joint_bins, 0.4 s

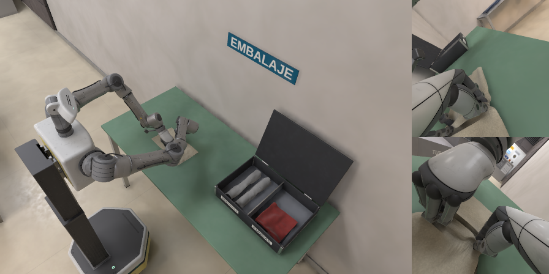R joints 63 21 -67 56 98 -55 -60, 712 -7 19, 4 -1 -100, -4 100 -1, 0, tips 17 39 135, 18 55 135, 5 53 136, -11 51 131. L joints 83 30 -126 87 22 6 55, 597 -12 18, 7 -1 -100, -4 100 -1, 0, tips 17 -41 134, 24 -54 135, 7 -53 136, -11 -52 132. Torso joints 792. Base. Camera -143 -1110 1603, 47 47 -75, 72 -69 2

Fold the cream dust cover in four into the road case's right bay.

131 134 128 140 126 125 138 0 128 128 128 128 128 128 127 127 127 128 128 128 137 132 126 138 128 128 130 0 128 128 128 128 129 128 128 128 128 128 128 128 128 128 128 128
